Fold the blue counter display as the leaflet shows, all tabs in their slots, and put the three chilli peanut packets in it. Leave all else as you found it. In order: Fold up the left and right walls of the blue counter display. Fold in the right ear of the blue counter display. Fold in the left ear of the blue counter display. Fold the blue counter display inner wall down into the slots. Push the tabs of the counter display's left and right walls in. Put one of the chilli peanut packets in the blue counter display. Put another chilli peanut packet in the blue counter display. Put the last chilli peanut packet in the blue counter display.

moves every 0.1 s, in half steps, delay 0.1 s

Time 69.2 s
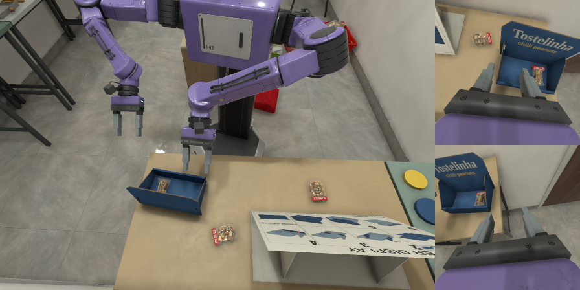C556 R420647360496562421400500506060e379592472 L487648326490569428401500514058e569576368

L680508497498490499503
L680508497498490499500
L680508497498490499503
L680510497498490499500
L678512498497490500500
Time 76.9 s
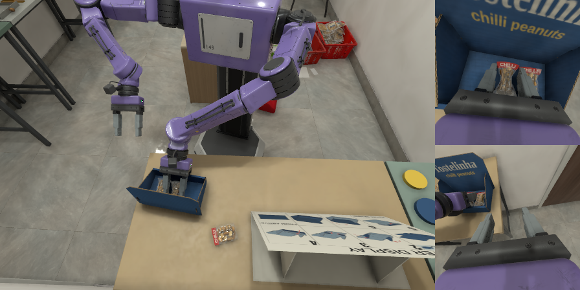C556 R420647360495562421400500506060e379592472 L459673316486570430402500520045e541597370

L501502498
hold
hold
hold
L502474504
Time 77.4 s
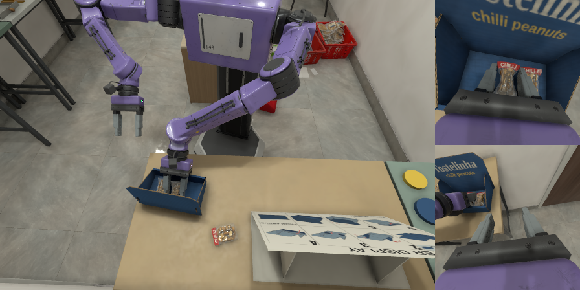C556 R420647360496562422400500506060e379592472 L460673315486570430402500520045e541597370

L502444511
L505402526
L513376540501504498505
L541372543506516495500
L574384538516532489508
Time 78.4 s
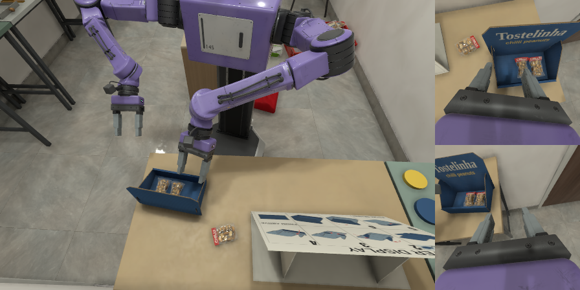C556 R420647360496562421400500506060e379592472 L483648320474583451416506554069e578579368

L605528389529568482503
L572540367524554485500
L551544361520544487500
L535540376514534491500
L525534399510526493500
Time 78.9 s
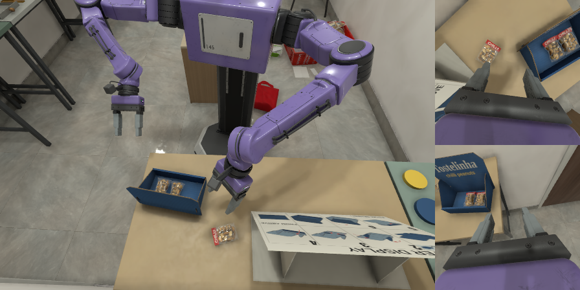C556 R420647360495562422400500506060e379592472 L500653299470593478444502583072e576588366

L517524430505518496500
L511514456502512497500
L506508475
hold
hold
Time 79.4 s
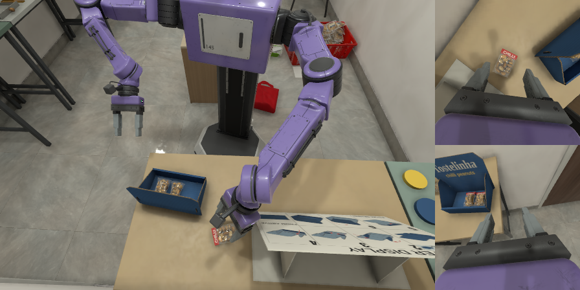C556 R420647360495562422400500506060e379592472 L503657287471594485454500589072e565594365

L501500498500500500500
L500500500
hold
L500504500
L497528498
L495558494500500500497
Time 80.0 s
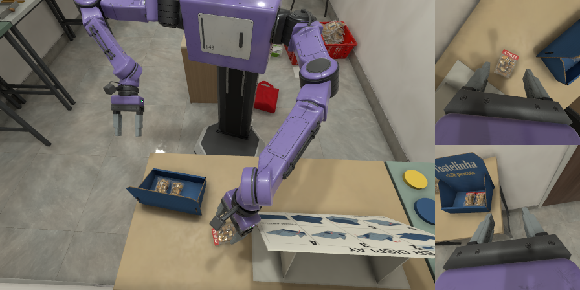C556 R420647360496562422400500506060e379592472 L503658287471594485454500589072e565595364

L490584493
L489594492500500500497
L490584493
L494564495
L497540498
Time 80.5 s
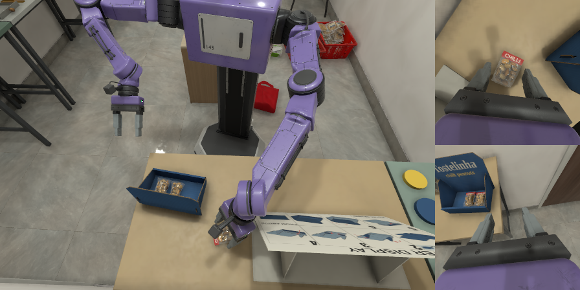C556 R420647360495562422400500506060e379592472 L501673285471595485454499589068e558605365

hold
hold
L500502500498500499460
L500500500500500500460
L500500500500500500464
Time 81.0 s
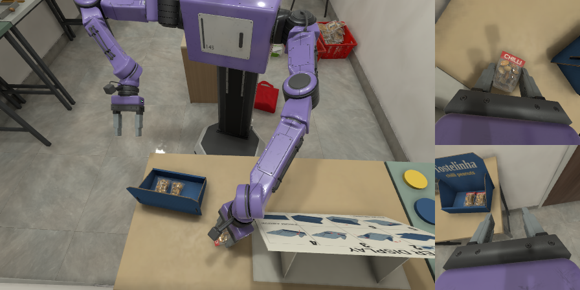C556 R420647360496562422400500506060e379592472 L501676285471595485454500589028e557606365

hold
L500496500
L500478500
L500454500
L501426498
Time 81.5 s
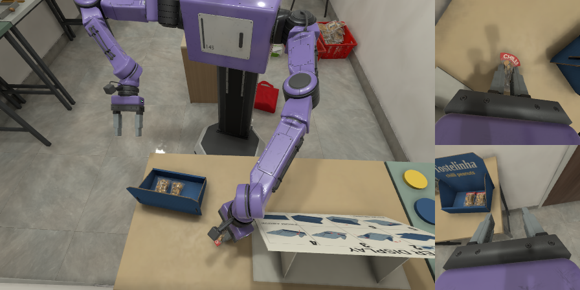C556 R420647360496562422400500506060e379592472 L501674285471595485454500589017e557605365

L502408501
L502408501
L502422501
L500448500
hold
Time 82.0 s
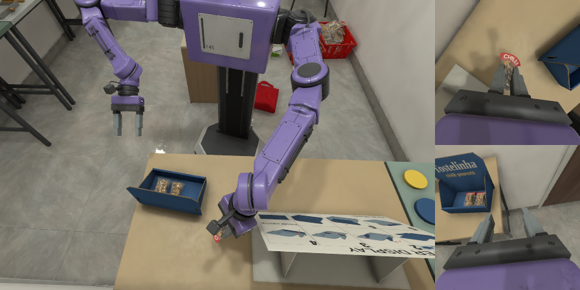C556 R420647360496562421400500506060e379592472 L501658285471595485454500589017e560597365

hold
L499496502
hold
hold
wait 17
L504490528497492500500
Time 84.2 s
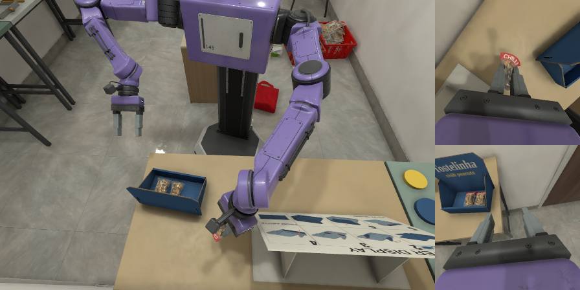C556 R420647360496562422400500506060e379592472 L501657285471595485454500589017e560596365

L507478560497484500500
L512464601496472502500
L514454632496464505500
L494454645495450506500
L462458644492438507500
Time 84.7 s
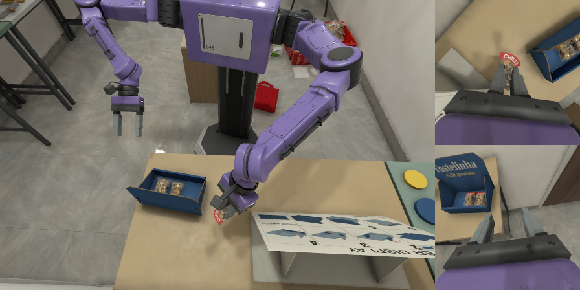C556 R420647360496562421400500506060e379592472 L503651301473594477439502580017e581585367

L415472621491426508500
L378486594491418508500
L354506566488414509500
L349524545488414509500
L381562516490432507500
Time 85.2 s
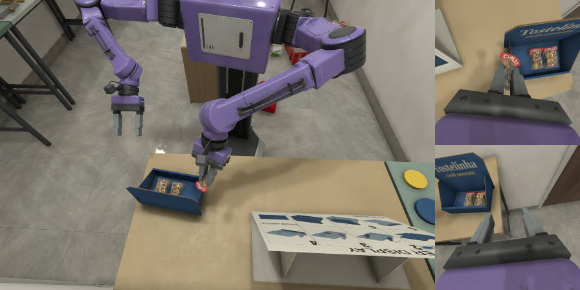C556 R420647360495562422400500506060e379592472 L483649319485591461408502540017e567577368

L421598489494454505500
L462620471496476505500
L484620468
L495600476
L498576486499500502528
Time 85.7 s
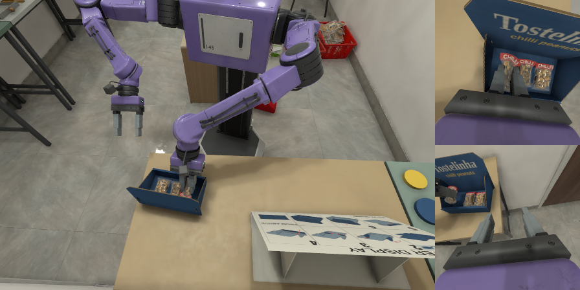C556 R420647360495562422400500506060e379592472 L472668316491589456402500520017e551588367

L500548493
hold
hold
hold
hold
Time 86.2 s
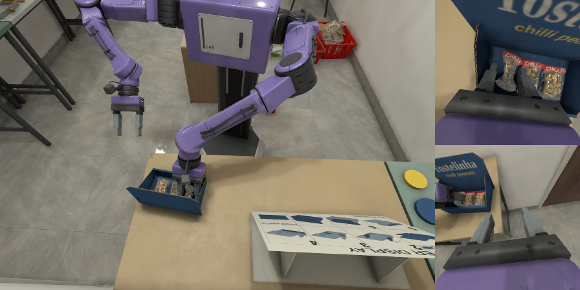C556 R420647360495562422400500506060e379592472 L472674315491589456402500520045e550592367

hold
hold
hold
hold
hold
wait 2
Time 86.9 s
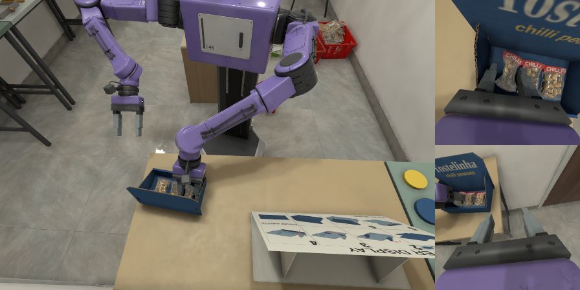C556 R420647360496562422400500506060e379592472 L472674315491589456402500521045e550592367

hold
L499476504
L500450510
L500414517
L504390525
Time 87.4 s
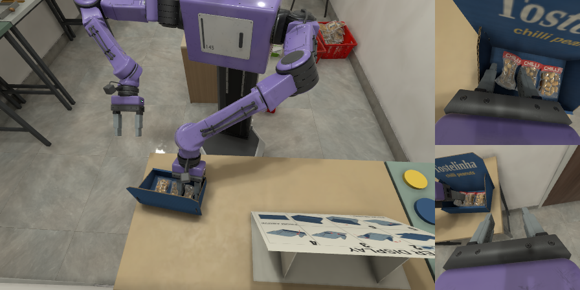C556 R420647360496562422400500506060e379592472 L472669316490589456402500521045e551589367

L520376530494500501500
L543378529486502502506
L581408515475506506500
L614442500464510508504
L640472487459514512500
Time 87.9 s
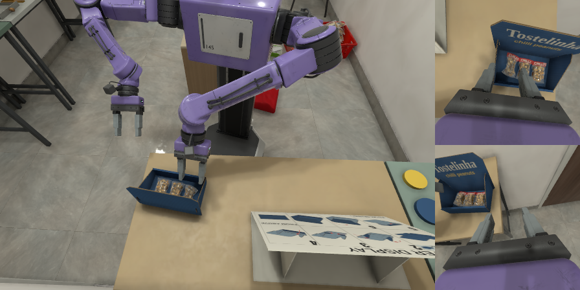C556 R420647360496562421400500506060e379592472 L481649320487584447403500523055e565574369

L649488484456516512503
L638494486459514512500
L618496488464512511500
L590498493471510508500
L566498495479508504500
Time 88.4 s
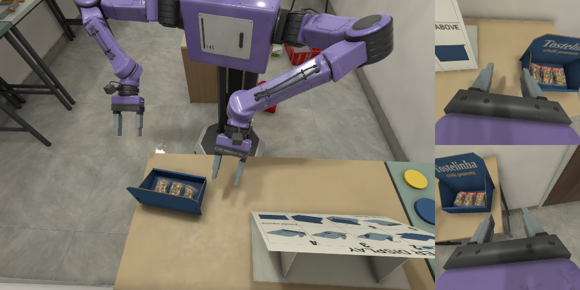C556 R420647360496562421400500506060e379592472 L506647317476566429405499531058e592574374

L541500498
hold
L510500500497500500500
L503500500
hold
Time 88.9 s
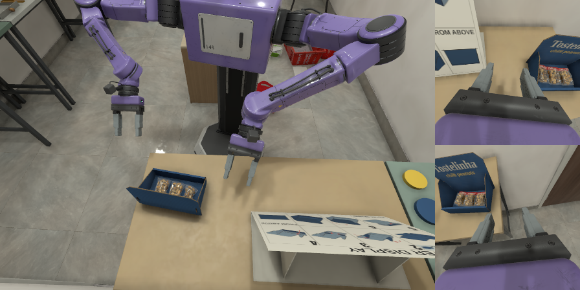C556 R420647360496562422400500506060e379592472 L511647316474562426406500534058e598575376

hold
hold
hold
hold
hold
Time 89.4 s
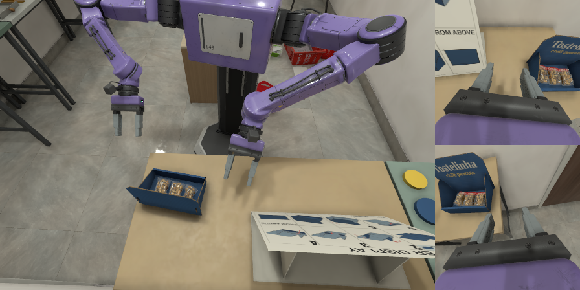C556 R420647360496562422400500506060e379592472 L511647316474562426406500533058e598575376

hold
hold
hold
hold
hold
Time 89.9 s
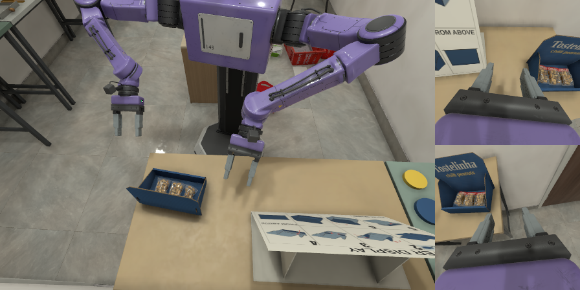C556 R420647360496562422400500506060e379592472 L511647316474562426406500533058e598575376

done
